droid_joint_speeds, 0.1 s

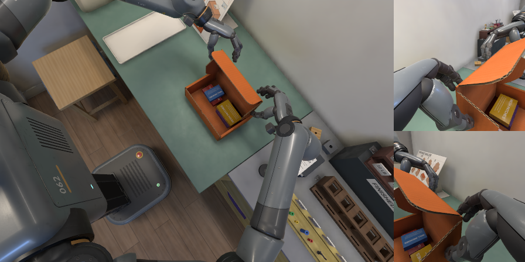R joints 52 55 -50 85 109 -43 -6, 661 -111 972, -15 54 -83, 82 53 19, 60, tips 16 7 123, 27 84 125, 6 84 125, -16 84 121. L joints 69 57 -90 71 -15 33 130, 663 91 972, -16 -54 -83, -83 53 -19, 60, tips 15 -7 124, 27 -84 125, 6 -84 125, -16 -85 121. Torso joints 680. Base. Camera 317 -180 1595, 18 16 -97, 82 -56 6

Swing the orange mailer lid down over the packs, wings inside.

[-0.21, 0.22, -0.02, 0.45, -0.18, 0.34, 0.11, 0.40, 0.000, 0.000, 0.000, 0.000, 0.000, 0.000, 0.000, 0.000, 0.000, 0.000, 0.000, 0.000, -0.20, 0.21, 0.17, 0.42, -0.06, -0.29, -0.20, 0.40, 0.000, 0.000, 0.000, 0.000, 0.000, 0.000, 0.000, 0.000, 0.000, 0.000, 0.000, 0.000, -0.001, 0.000, 0.000, 0.00]
